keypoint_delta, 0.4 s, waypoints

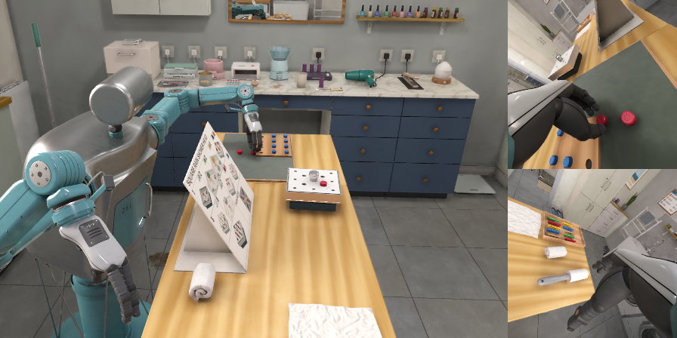R -229 516 574, 0 100 0, 71 0 -71, 96, tips 15 -12 123, 21 106 124, 4 106 125. L 5 715 1657, 1 100 0, -43 0 91, 28, tips 15 -26 125, 24 -68 125, 7 -69 126. Base. Camera 1588, 0 44 90, 100 -1 0

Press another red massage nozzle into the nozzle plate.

L500513500506500486493500513t500492500i500507500m500509500 B500500500
